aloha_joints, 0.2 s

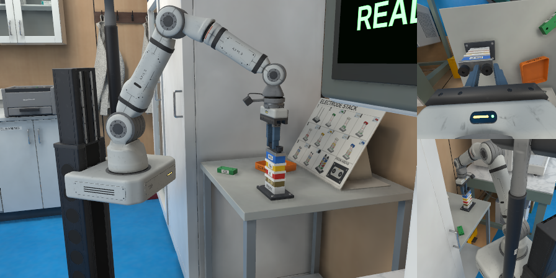R joints -5 24 99 0 57 -30, 585 43 161, 0 0 -100, -57 82 0, 32. Torso joints 484. Base. Camera 776 -1106 430, -33 92 -21, 94 34 -2
[-0.082, 0.417, 1.730, -0.001, 0.999, -0.522, 0.29, 0.484, 0.000, 0.000, 0.000]

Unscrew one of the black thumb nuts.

[-0.085, 0.417, 1.730, -0.009, 0.999, -0.018, 0.29, 0.484, 0.000, 0.000, 0.001]
